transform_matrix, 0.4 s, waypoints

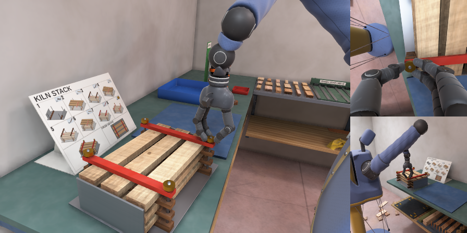R 512 -23 1011, 0 0 -100, 100 -1 0, 16, tips 0 -20 175, 15 20 177, -15 19 177. Base. Camera 193 617 1372, 55 -74 -39, -79 -61 5
matrix: 0.012 1.000 -0.005 0.512 1.000 -0.012 0.000 -0.023 0.000 -0.005 -1.000 1.011; gripper: 0.016; thumb: 0.000 -0.020 0.175; index: 0.015 0.020 0.177; middle: -0.015 0.019 0.177
base: 0.000 0.000 0.000

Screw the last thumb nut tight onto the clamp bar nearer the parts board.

matrix: 0.610 0.793 -0.005 0.512 0.793 -0.610 0.004 -0.020 0.000 -0.006 -1.000 1.011; gripper: 0.001; thumb: 0.000 -0.002 0.167; index: 0.015 0.004 0.171; middle: -0.015 0.005 0.172
